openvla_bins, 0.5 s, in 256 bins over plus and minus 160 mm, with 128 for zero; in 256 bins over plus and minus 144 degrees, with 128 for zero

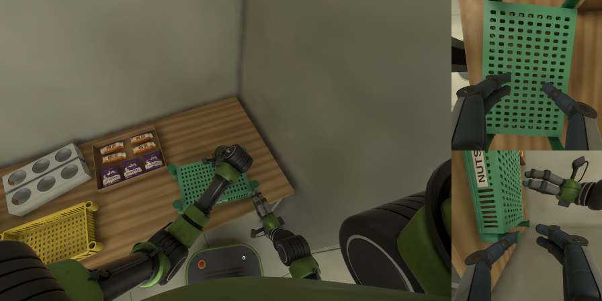R 115 189 795, -41 -68 61, -9 -64 -76, 29, tips 0 -24 146, 12 23 147, -12 23 147. L -43 92 866, -29 55 78, -25 -83 50, 51, tips 0 34 145, 12 -34 147, -12 -34 147. Base. Camera 921, 0 -51 -86

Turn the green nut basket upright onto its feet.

107 138 140 130 132 112 61 128 128 128 128 128 128 128 128 128 222 132 107 128 129 129 104 128 128 128 128 128 128 128 128 128 128 128 128
